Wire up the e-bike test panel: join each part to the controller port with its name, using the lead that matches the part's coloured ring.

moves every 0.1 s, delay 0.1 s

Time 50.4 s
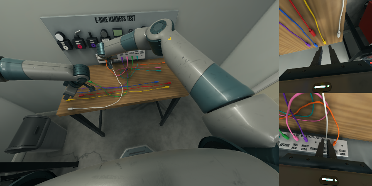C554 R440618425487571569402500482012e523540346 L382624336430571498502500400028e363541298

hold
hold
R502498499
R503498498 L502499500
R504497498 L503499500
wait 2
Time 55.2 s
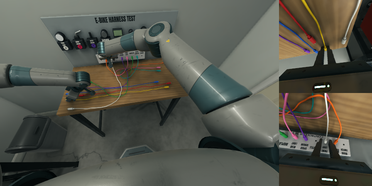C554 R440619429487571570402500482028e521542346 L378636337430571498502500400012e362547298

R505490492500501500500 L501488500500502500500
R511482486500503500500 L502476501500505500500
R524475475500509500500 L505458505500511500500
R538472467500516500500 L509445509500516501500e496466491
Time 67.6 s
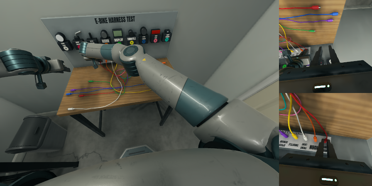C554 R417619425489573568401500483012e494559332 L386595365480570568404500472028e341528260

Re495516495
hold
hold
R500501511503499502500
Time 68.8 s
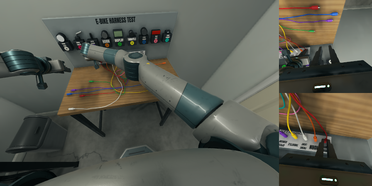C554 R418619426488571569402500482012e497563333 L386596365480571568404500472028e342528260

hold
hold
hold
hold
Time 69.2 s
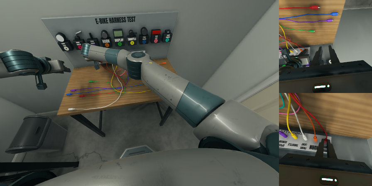C554 R418619425487571570402500482012e500563334 L386596365480571568404500472028e342528259

R502498497500500500516 L502500498500497500500
L501502497500494500500
R502497497 L501505495500490500500
R503495497 L500508494500486500500
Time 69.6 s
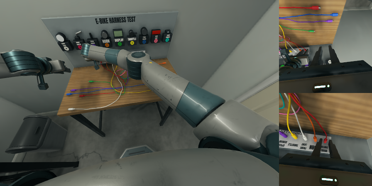C554 R418619425487571570402500482028e500563335 L386597364477571567406500467028e343528262

R506490493500501500500 L500510493500484500500
R512483488500502500500 L499510493500483500500
R526477483500508500500 L499510493500482500500
R540474479500515500500 L499509493500482500500e515497529
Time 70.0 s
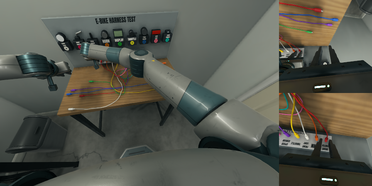C554 R420616423488571570401500483028e503562337 L385600362466571562412500452028e345528268

R553477480500521500500e529485517 L499510493500482500500e515499529
R561482482500523500500 L498510493500482501500e514501528
R565488486500524500500 L498510492500482501500e514503527
R567494487499524500500 L499510492500483500500e515504526
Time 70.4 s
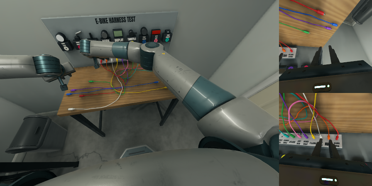C554 R439609416505570571400499508028e517557345 L384604360453571553426500433028e350528279

R568497490499525500500 L499510493500483500500
R569498492499525500500 L498510493500482500500
R568500494500525499500e523493508 L498510493500482500500
R569502495500524499500e525492508 L498510493500482500500
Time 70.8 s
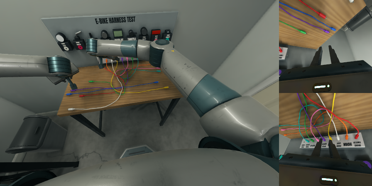C554 R458608414522571567405499532028e525557347 L383608358444571544439501421028e354529284

R568503497500524499500e524486507 L498510492500482500500
R569504499499525500500e524488506 L498509493500483501500
R569505502499525500500e521486506 L498510493500483501500
R568507504499525500500e520491505 L498510493500483500500
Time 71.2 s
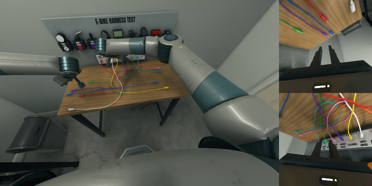C554 R480611413539571559417499556028e534554350 L382612356437571532456500410028e358532291

R567509506500524499500 L497511493500482500500e513511516
R566508508500524500500e518497503 L497509493500482500500e513508516
R565510509500524500500e517500503 L497509494500482500500e511509515
R566512510500524500500 L497510493500483500500e511512514
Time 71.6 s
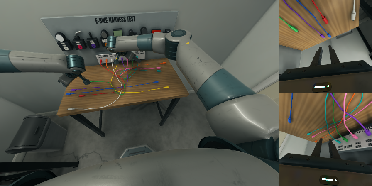C554 R504613416556571544439499579028e544549352 L381615354431571516478500403028e363534298

R565514510500524500500 L496510493500483500500
R564515511500523500500 L496510494500483500500
R561517510500522500500 L496510494500483500500
R557517509500521500500 L495510494500485500500
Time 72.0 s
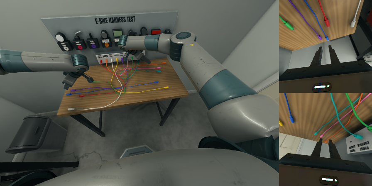C554 R523618420564571529459500591028e548552352 L379619352430571504495500400028e365537300

R548517507500518500500 L492512493500489500500
R539516505500515500500 L489515493
R528512503500509500500 L488513494
R519508502500505500500 L490510495
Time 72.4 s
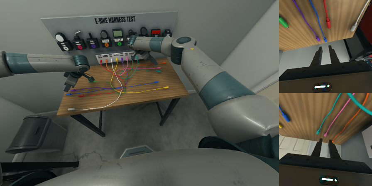C554 R539624422569571514480500598028e551557352 L376624350430571495507500400028e365542301

L494504497
R505502500
hold
hold
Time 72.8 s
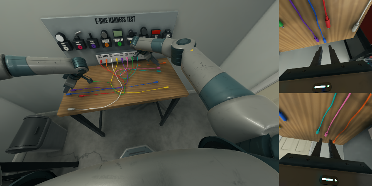C554 R541625423569571513481500598028e551558352 L374625349430571495507500400028e364543300

hold
L501499499
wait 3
R500499498
hold
hold
R506507499 L498507499
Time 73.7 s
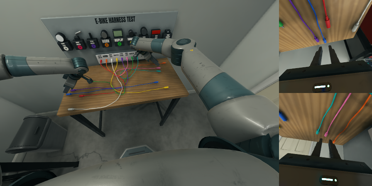C554 R541625423569571513481500598028e551558352 L374625349430571495507500400028e364543300

R511515500 L495516499500500501500e502509503
R513524501 L493524499e503514504
R511527501 L494527499e503515504
R507524500 L497523499e503514504
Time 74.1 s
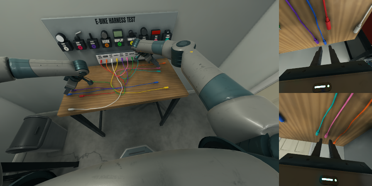C554 R543630423569571513481500598028e552561352 L372630349429571495507500400028e364546300

R504516499 L499516499e503510503
R502509498 L500508499
R502504498
L501500499
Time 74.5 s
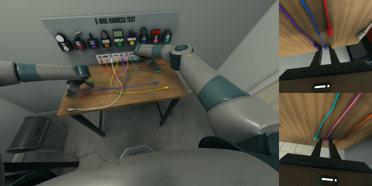C554 R545637423569571513481500598028e552565352 L371637349429570495507500400028e365549301

hold
L501499499
hold
R501499499500500500472 L501498499500500500472
hold
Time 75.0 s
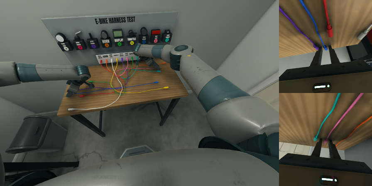C554 R545637424569571513481500598019e552565352 L371637349429571495507500400023e365549301

hold
R501499498
hold
hold
hold
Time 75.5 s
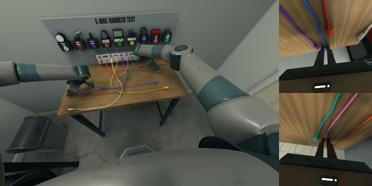C554 R545637424569571513481500598012e551565352 L371637349429571495507500400012e365549301

R502493497500498500500 L501488500500502500500
R502487496500496500500 L503476501500504500500
R502481495500491500500 L509459504500508500500
R501478494500487500500 L518448508500512500500
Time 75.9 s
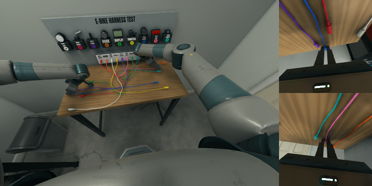C554 R545634423569571516477500597012e556562352 L372631350429571498503500400012e363545299

R502476494500483500500 L530446514500515500500
R502476495500482500500 L540450520500516500500e517471512
R502476495500482500500 L550460526500517501500
R501476496500482500500 L556469531500517501500
